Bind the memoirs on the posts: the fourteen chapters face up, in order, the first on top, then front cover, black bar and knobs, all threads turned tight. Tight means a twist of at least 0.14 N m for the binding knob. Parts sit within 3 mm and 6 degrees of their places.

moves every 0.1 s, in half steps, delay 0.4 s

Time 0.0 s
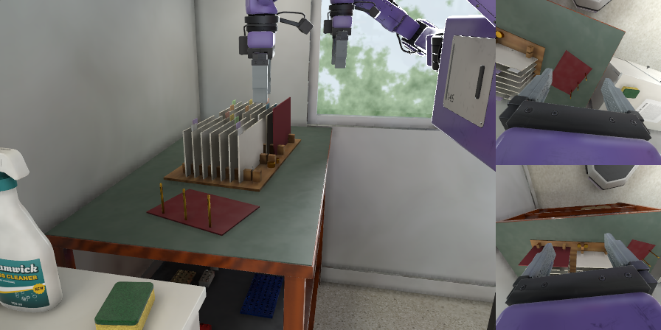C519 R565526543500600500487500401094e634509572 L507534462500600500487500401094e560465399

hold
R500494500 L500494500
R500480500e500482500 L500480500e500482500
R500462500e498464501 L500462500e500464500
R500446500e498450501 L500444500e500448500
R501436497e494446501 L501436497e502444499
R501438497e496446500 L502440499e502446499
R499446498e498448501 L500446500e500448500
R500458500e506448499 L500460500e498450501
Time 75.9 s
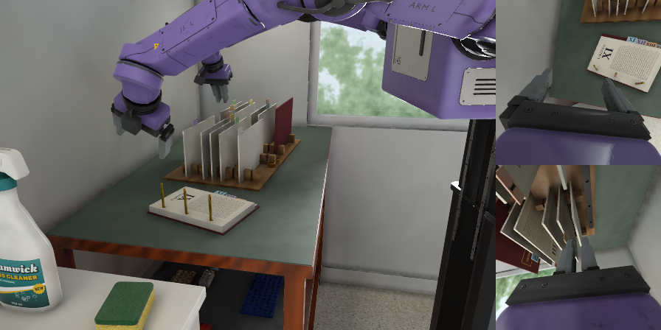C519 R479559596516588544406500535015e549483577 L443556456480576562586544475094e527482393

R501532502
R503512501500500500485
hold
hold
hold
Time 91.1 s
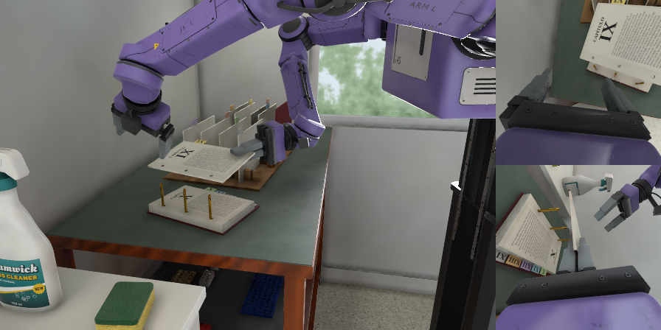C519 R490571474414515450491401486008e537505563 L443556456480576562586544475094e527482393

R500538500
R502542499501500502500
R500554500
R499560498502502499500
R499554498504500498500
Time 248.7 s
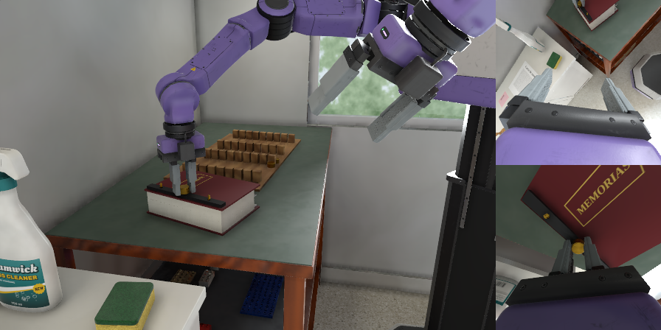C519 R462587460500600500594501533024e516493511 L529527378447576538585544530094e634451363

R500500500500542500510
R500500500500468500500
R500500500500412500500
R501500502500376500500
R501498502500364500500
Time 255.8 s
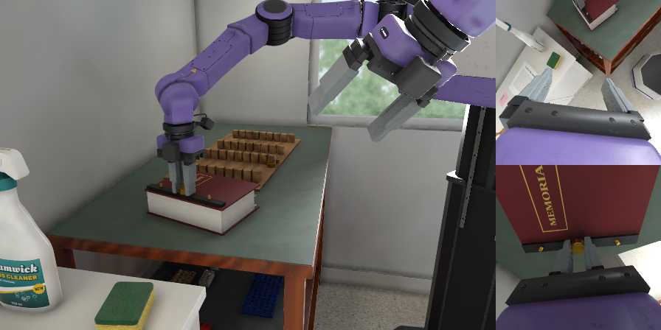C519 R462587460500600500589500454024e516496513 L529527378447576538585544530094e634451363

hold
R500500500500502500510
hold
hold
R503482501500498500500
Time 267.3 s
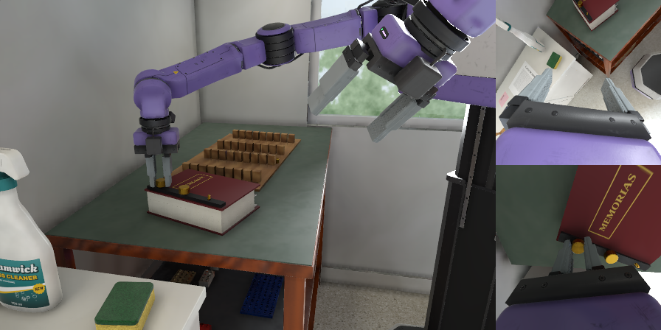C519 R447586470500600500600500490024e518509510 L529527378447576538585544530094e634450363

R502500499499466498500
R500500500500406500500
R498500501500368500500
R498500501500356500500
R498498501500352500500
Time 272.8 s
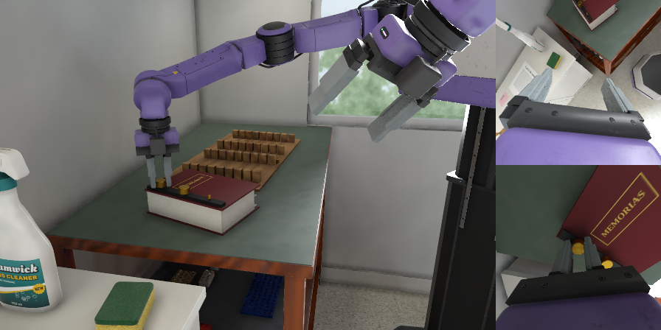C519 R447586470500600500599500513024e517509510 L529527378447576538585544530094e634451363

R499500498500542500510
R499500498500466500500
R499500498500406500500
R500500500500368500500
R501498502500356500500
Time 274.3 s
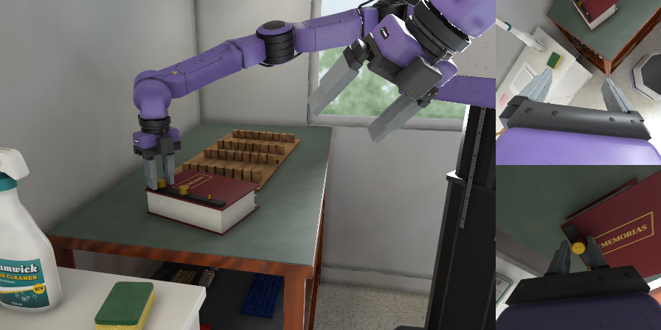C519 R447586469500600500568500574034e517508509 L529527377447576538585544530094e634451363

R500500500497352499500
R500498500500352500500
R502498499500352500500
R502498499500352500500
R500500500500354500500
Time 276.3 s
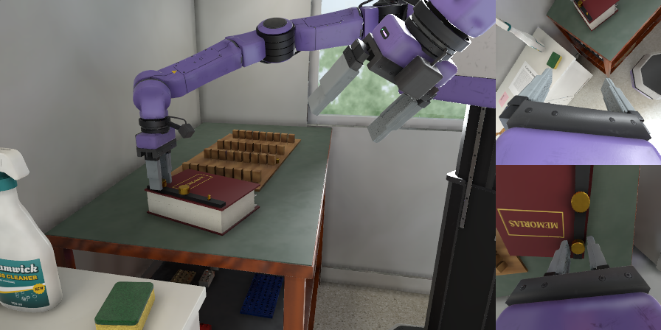C519 R447586469500600500468500405034e517507508 L529527378447576538585544530094e634451363

R500500500500648500500
R500500500500648500500
R500500500500646500500
R500500500500648500500
R500500500502648499500
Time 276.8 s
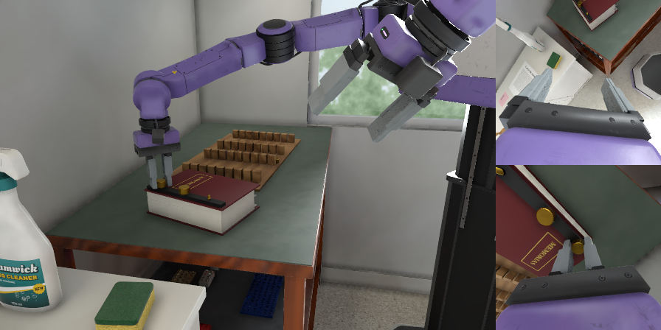C519 R447586469500600500406500467024e517508509 L529527378447576538585544530094e634451363

R502500499502648499500
R502500499502646499500
R502500499500646500500
R502500499500648500500
R502500499500648500500
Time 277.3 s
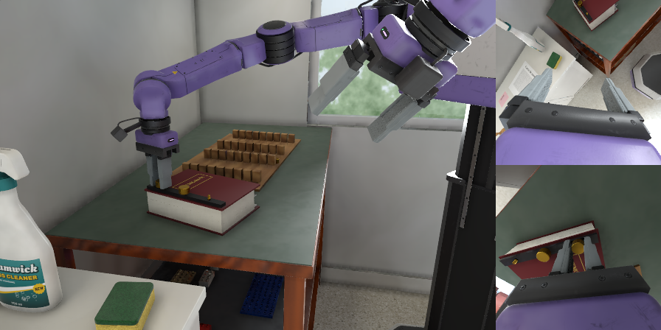C519 R447586469500600500429500570024e517508509 L529527378447576538585544530094e634451363

R502500499502648499500
R502500499502646499500
R502500499502648499500
R502500499500648500500
R502500499500648500500
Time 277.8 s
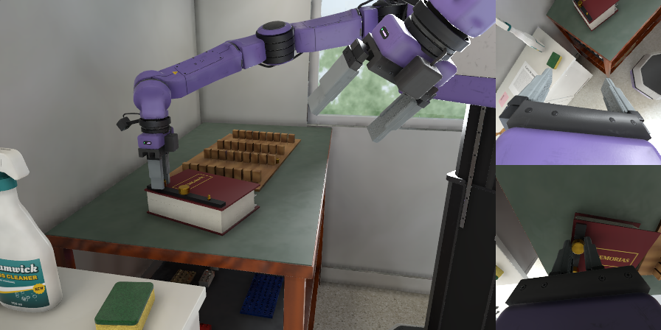C519 R447586469500600500532500595024e517508509 L529527378447576538585544530094e634451363

R502500499500646500500
R502500499499648498500
R502500499500648500500
R500500500500640500500
R500500500500598500500
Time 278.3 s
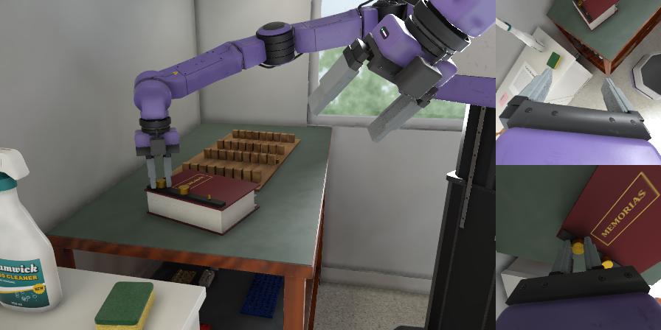C519 R447586470499600500597500524024e517509510 L529527378447576538585544530094e634451363

R500500500500542500510
R500500500500466500500
R500500500500406500500
R500500500500368500500
R501500502500354500500
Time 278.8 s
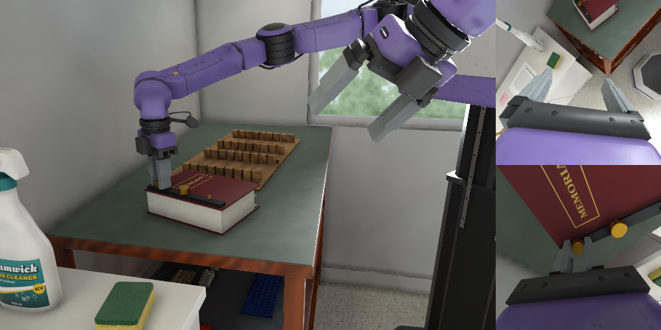C519 R447586470500600500561500421024e518509509 L529527378447576538585544530094e634451363

R501500502499352498500
R500498500500352500500
R500498500500354500500
R501498497500352500500
R500500500500352500500
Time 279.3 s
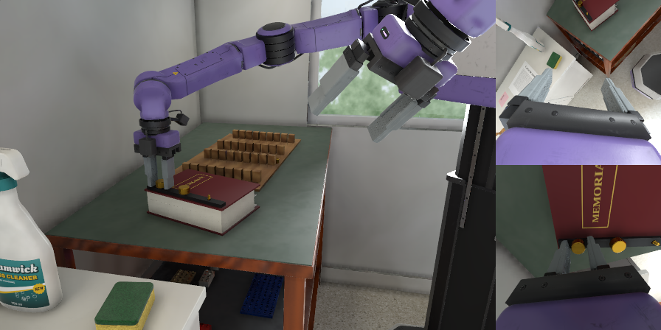C519 R447586469500600500596500471034e518509509 L529527378447576538585544530094e634451363

R500500500500352500500
R500500500500354500500
R500500500500354500500
R500500500500352500500
R500500500500352500500
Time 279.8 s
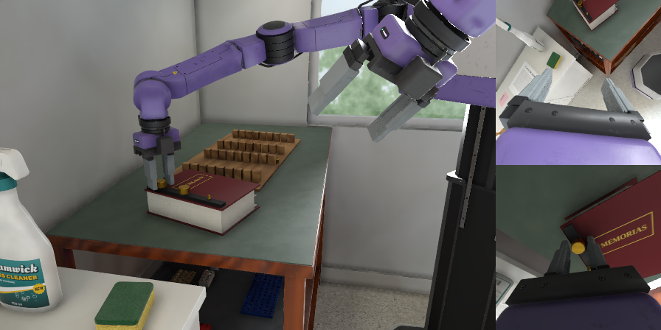C519 R447586469500600500568500574034e517508509 L529527378447576538585544530094e634451363

R500498500497352499500
R500500500499354498500
R500500500500354500500
R502500499500352500500
R500498500498352501500
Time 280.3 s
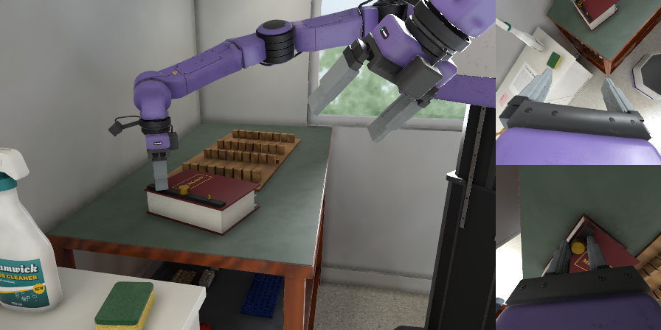C519 R447586470500600501464499593034e517508509 L529527378447576538585544530094e634451363

R500498500500352500500
R500500500500354500500
R500500500500352500500
R500500500499352498500
R500500500500360500500
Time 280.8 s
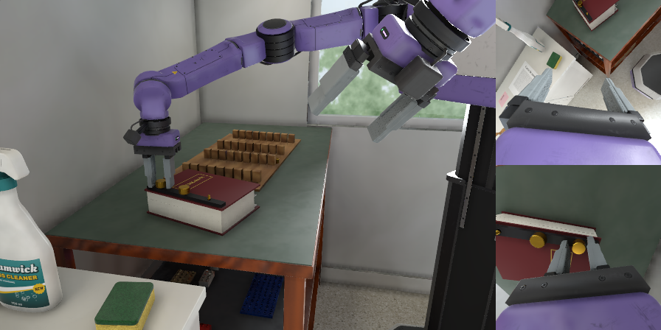C519 R447586469500600500400500508034e517507509 L529527378447576538585544530094e634451363

R500500500500402500500
R501500502
hold
hold
hold
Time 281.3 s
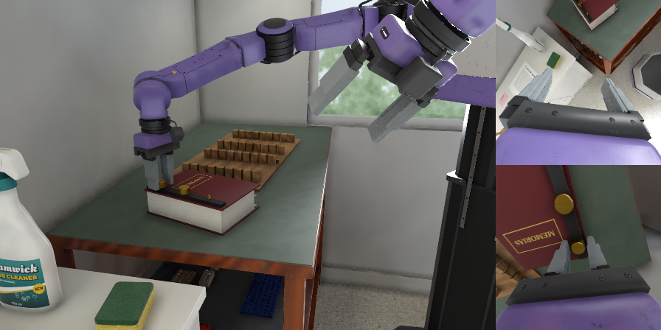C519 R447586469500600500448500414034e517507508 L529527378447576538585544530094e634451363

R500500500500550500466
R500500500500600500500
R500500500500636500500
R500500500500644500500e501508502
R500500500500646500500
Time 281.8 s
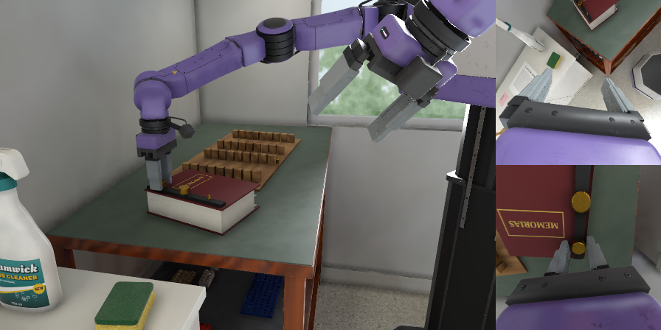C519 R447586470500600500468500405034e517507509 L529527378447576538585544530094e634451363

R500500500500648500500
R500500500500648500500
R502500499500648500500
R502500499500648500500
R502500499500648500500
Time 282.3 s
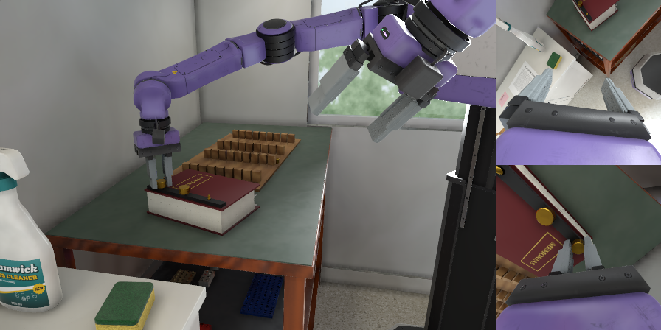C519 R447586469500600500406500466024e517507509 L529527378447576538585544530094e634451363

R502500499500648500500
R500500500500648500500
R500500500500648500500
R500500500500646500500
R500500500500646500500
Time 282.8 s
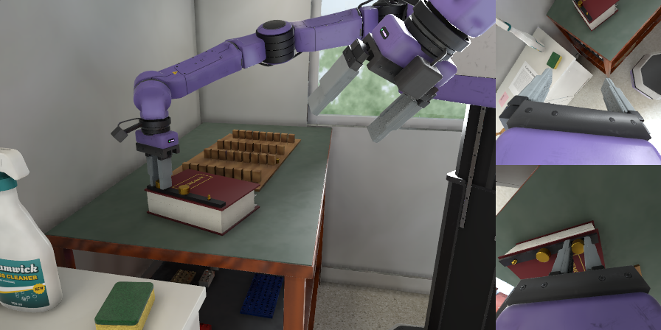C519 R447586469500600500429500570024e517508509 L529527378447576538585544530094e634451363

R502500499500648500500
R502500499500648500500
R502500499500648500500
R502500499500646500500
R500500500500648500500
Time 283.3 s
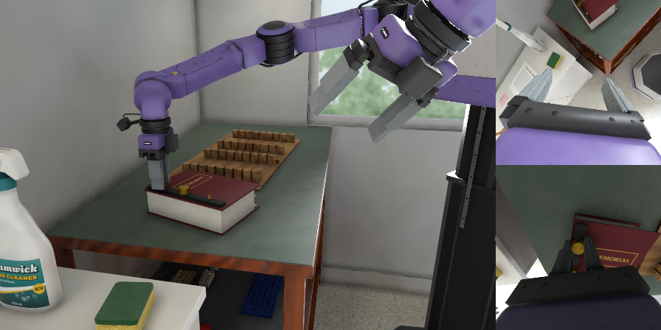C519 R447586470500600500532500595024e517508509 L529527378447576538585544530094e634451363

R500500500500648500500
R500500500500648500500
R500500500500648500500
R500500500500638500500e502510504
R500500500500598500500
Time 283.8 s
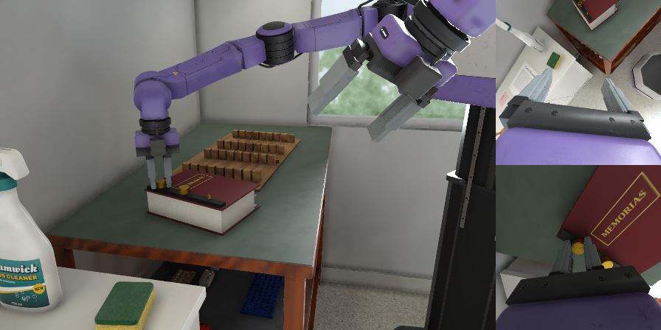C519 R447587470500600500599500513024e517509509 L529527378447576538585544530094e634451363

R500500500500542500510
R502500499500470500500
R502500499500412500500
R500498500500376500500
R498498501500364500500
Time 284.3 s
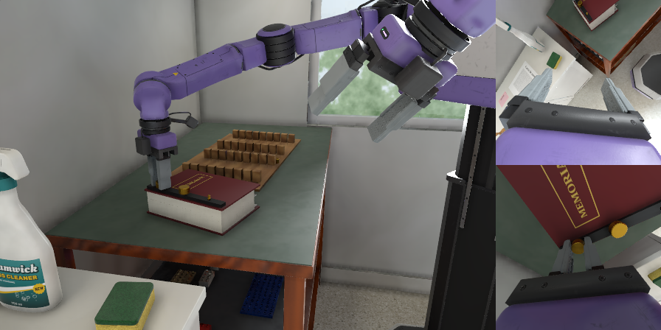C519 R447587470500600500561500421024e518510509 L529527378447576538585544530094e634451363

R500500500500362500500
R500500500500362500500
R500500500500362500500
R501500502500362500500
R502500499500362500500
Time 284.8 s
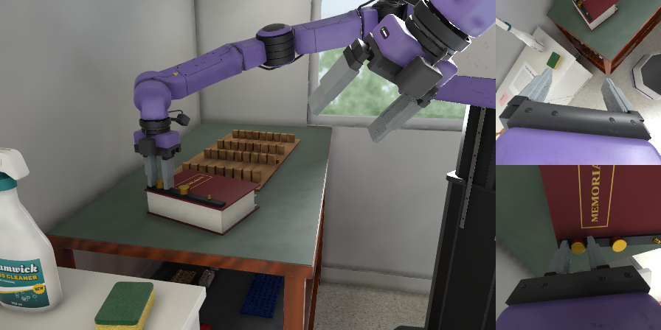C519 R447586469500600500594500467034e518510510 L529527378447576538585544530094e634451363

R500500500500362500500
R500498500500364500500
R500498500500364500500
R500500500500362500500
R500500500500362500500
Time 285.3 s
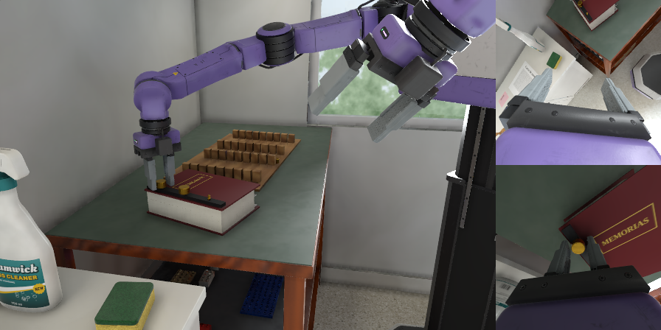C519 R447587469500600500576500565034e517509510 L529527378447576538585544530094e634451363

R500500500500362500500
R500500500500362500500
R501500502500362500500
R500500500499362498500
R500500500499362498500
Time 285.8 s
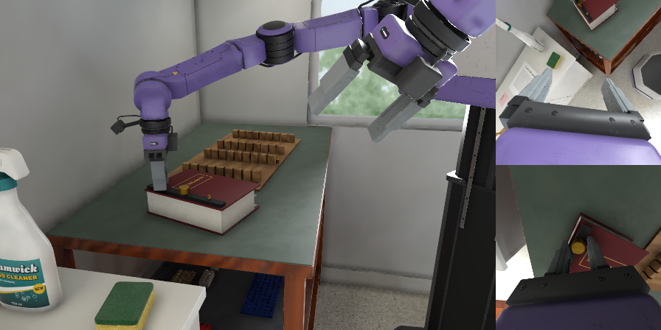C519 R447587470500600500482500598034e517508509 L529527378447576538585544530094e634451363

R500500500500364500500
R502500499500364500500
R500498500500362500500
R500498500500362500500
R500498500500370500500
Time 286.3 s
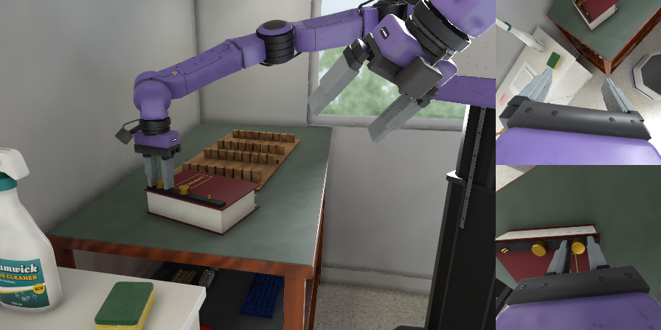C519 R447587470500600500406500534034e517508508 L529527378447576538585544530094e634451363

R500500500500408500500
hold
hold
hold
hold
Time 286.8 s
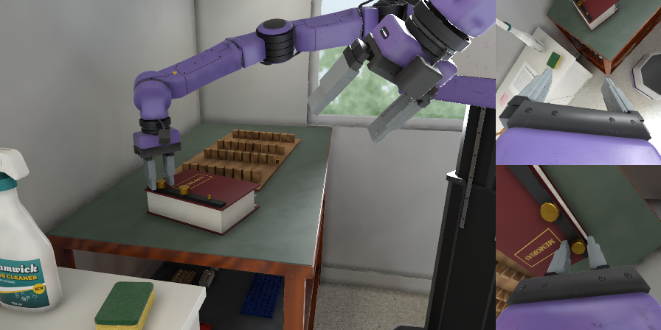C519 R447586469500600500423500436034e517507509 L529527378447576538585544530094e634451363

R502500499500548500466
R502500499500596500500
R502500499500634500500
R502500499500642500500
R500500500500644500500
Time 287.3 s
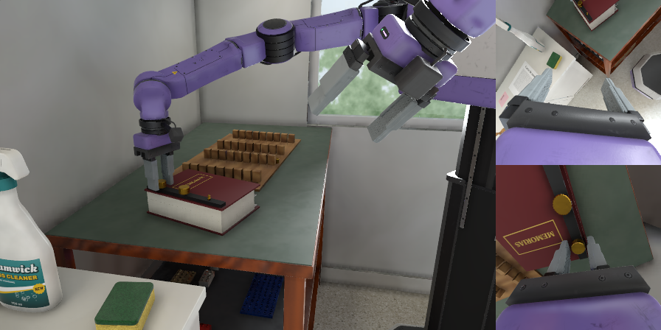C519 R447587469500600500437500422034e517507509 L529527378447576538585544530094e634451363

R500500500500644500500
R500500500500644500500
R500500500500644500500
R500500500500644500500
R500500500500644500500
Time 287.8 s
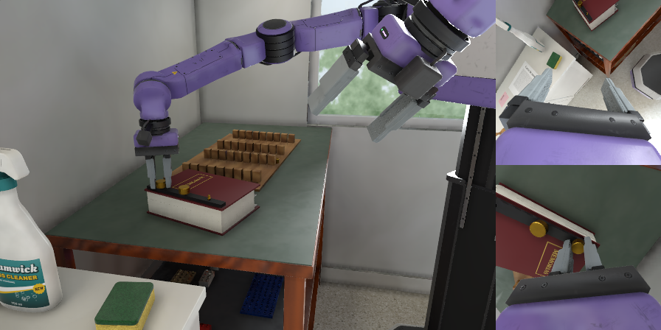C519 R447587469500600500400500499024e517507509 L529527378447576538585544530094e634451363

R500500500500644500500
R500500500500644500500
R500500500500644500500e502508504
R500500500500644500500
R500500500500644500500
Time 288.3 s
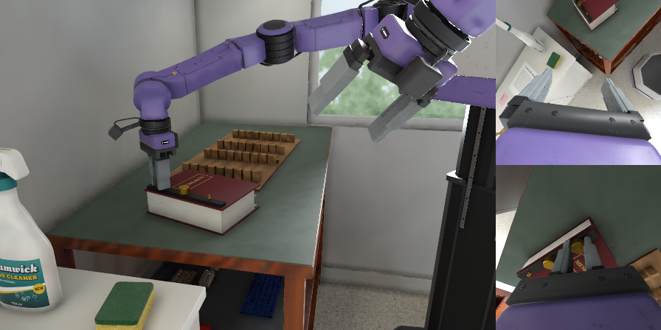C519 R447587469500600500453500588024e517508509 L529527378447576538585544530094e634451363

R500500500500644500500
R500500500500644500500
R500500500502644499500
R500500500500644500500
R502500499500642500500
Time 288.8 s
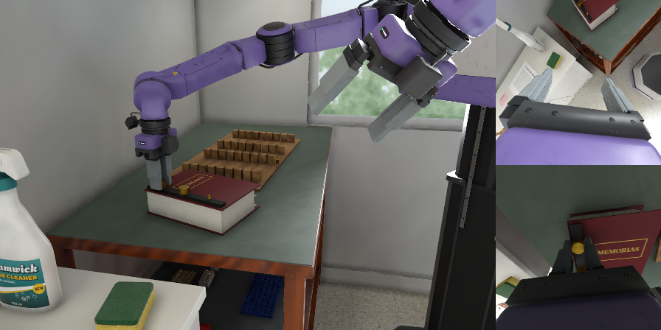C519 R447587469500600500556500583024e518509509 L529527378447576538585544530094e634450363

R502500499500624500500
R502500499499602498500
R502500499499578498500
R500500500500560500500
R500500500500542500500
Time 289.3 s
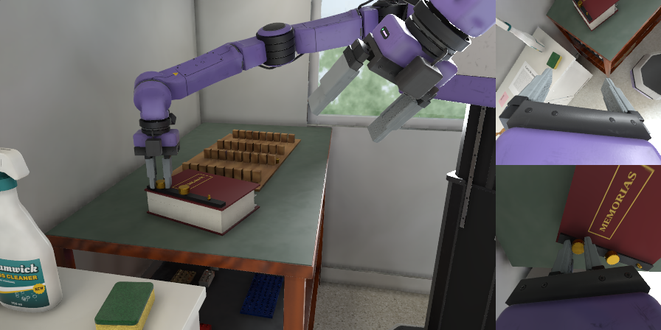C519 R447587470499600500599501489025e518509509 L529527378447576538585544530094e634450363

R502500499500528500500
R502500499500518500500
R502500499500514500500
hold
hold
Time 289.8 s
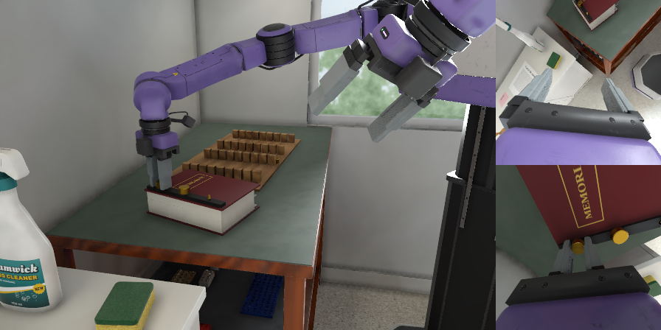C519 R447587469500600500576500435024e518510509 L529527378447576538585544530094e634450363

hold
R500500500500502500510
hold
hold
hold
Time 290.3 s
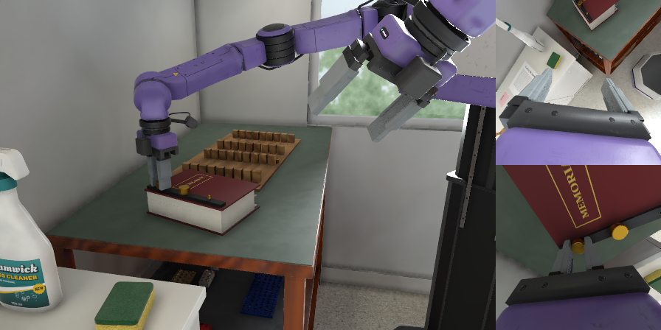C519 R447587469500600500570500429024e518510509 L529527378447576538585544530094e634450363

R503494501
R504472504500496500500
R512448514500486500500
R535446543500454500500
R562462574500422500500
